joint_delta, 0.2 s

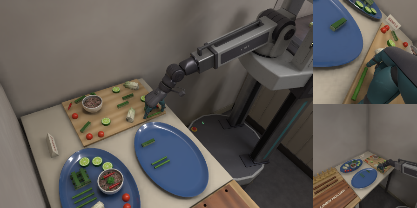R joints -9 71 58 8 -37 -13, 648 123 26, -4 -1 -100, 95 29 -4, 55, tips 15 -3 122, 15 98 120, 7 36 86, -8 31 78, -18 32 70. Torso joints 702. Base. Camera 922 887 879, -25 -67 -70, -96 26 9

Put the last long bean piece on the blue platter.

R500499500500502500490t501508501i501496501m500498496r500499496l501499497 B500500500
